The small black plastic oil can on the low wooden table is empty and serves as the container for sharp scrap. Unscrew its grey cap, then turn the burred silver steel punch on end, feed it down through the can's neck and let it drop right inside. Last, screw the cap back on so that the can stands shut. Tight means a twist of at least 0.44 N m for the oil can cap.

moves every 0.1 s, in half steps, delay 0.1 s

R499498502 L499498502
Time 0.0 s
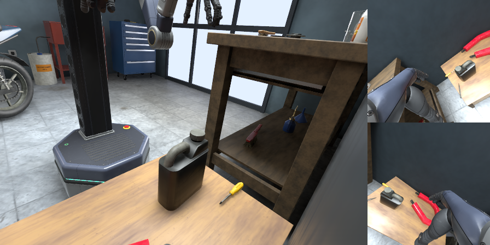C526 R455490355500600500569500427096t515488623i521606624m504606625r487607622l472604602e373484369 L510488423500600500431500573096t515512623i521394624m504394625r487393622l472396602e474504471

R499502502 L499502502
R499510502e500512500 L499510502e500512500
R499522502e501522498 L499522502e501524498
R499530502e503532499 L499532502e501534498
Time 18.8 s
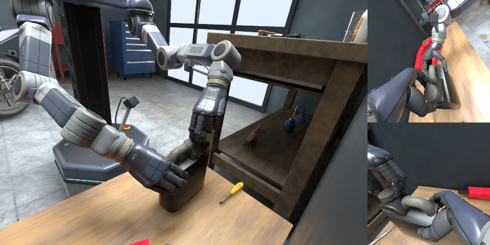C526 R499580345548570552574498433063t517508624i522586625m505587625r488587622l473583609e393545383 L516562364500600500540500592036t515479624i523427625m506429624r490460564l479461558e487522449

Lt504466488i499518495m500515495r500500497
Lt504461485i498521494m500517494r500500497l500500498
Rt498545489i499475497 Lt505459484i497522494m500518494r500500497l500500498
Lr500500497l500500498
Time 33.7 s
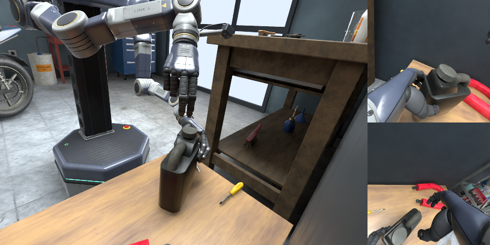C526 R504537354500600500498500400068t515505624i524588625m506588625r490540566l478539560e428505387 L509583370468550419407500537064t516491625i521412625m504412625r487412622l473417609e453565483

L501474498
L504468491500510500500
L508470486500520500500
L511480483500526500500
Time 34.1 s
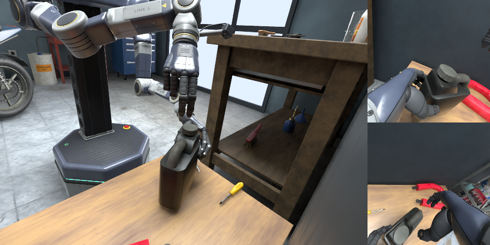C526 R504537354500600500498500400068t515505624i524588625m506588625r490540566l478539560e428505387 L510579369466550421408500540064t516491625i520412625m504412625r487412622l473417609e455564482

L510492482500530500500
L510496481498530499500
R499500502 L510500482498528499500t501455487m501514498
R504510506 L508510486498520499500
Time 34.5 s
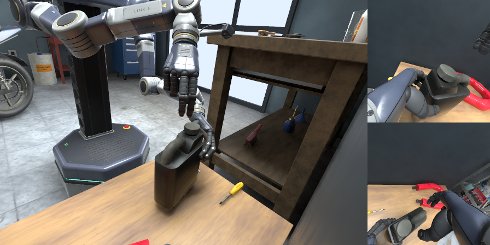C526 R504537354500600500498500400068t515505624i524588625m506588625r490540566l478539560e428505387 L512577365447550431421500561064t516491625i520412625m504412625r487412622l473417609e466558473

R508522512 L507520490500510500500
R513532516 L502520496
R516538520 L500516500
R519540521 L499516502
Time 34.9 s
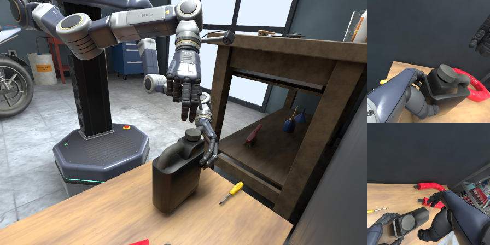C526 R507543357500600500498500400068t515505624i524588625m506588625r490540566l478539560e430507391 L513581363442550436425500567064t515491624i521412625m504412625r487412622l473417609e469556470

R517538520 L500514500
R515530517 L499516502t501456488
R510522513 L497516501
R504512506 L497516501
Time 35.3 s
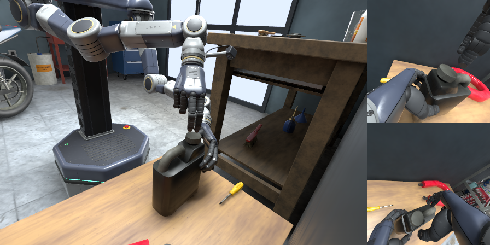C526 R511550361500600500498500400068t515505624i524588625m506588625r490540566l478539560e433508395 L513583363443550435425500566064t516491624i521412625m504412625r488412622l473417609e469555470

hold
L497516503
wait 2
Lt498456488i499526497
hold
R501500498
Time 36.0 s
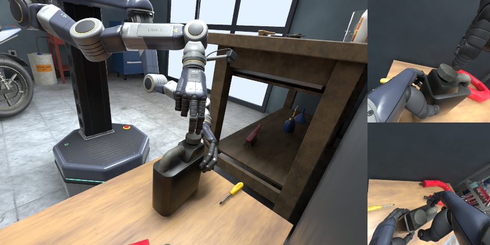C526 R511551361500600500498500400068t515505624i524588625m506588625r490540566l478539560e433508396 L513583363443549435425501566064t517491624i522413625m505412625r488412622l473417609e469555470

hold
hold
hold
R501524498t500505500i500495500m500495500
R503546497 L497518503
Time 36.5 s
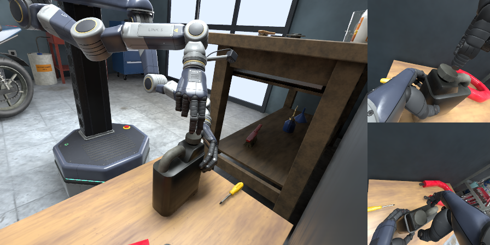C526 R511551361500600500498500400068t515505624i524588625m506588625r490540566l478539560e434508397 L513583363443549435425501566064t517491624i522413625m505412625r488412622l473417609e469555470

R503542497t500505500i500495500m500495500
R503526499t500504500i500495500m500495500 Lt497455488
R501516498t500504500i500495500m500495500
R500510500t500504500i500495500m500495500
